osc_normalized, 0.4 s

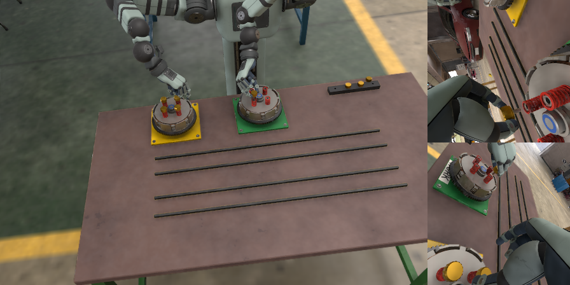R 434 -305 158, -1 0 -100, 50 87 0, 35, tips 12 6 105, 12 72 106, 5 36 62, -9 34 55. L 453 -44 139, 57 41 -71, -58 81 0, 10, tips 14 -23 104, 14 -53 105, 6 -38 53, -8 -36 47. Base. Camera 1397 -192 1052, -63 -1 -78, 9 99 -9

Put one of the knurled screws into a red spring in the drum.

[0.000, 0.000, 0.000, 0.000, 0.000, 0.000, 0.12, 0.000, 0.000, 0.000, 0.000, 0.000, 0.000, 0.000, 0.000, 0.000, 0.000, 0.000, 0.000, -0.002, -0.006, -0.047, 0.004, 0.031, -0.001, 1.00, 0.000, 0.000, 0.000, 0.000, 0.000, 0.000, 0.000, 0.000, 0.000, 0.000, 0.000, 0.000, 0.000, 0.000, 0.000]
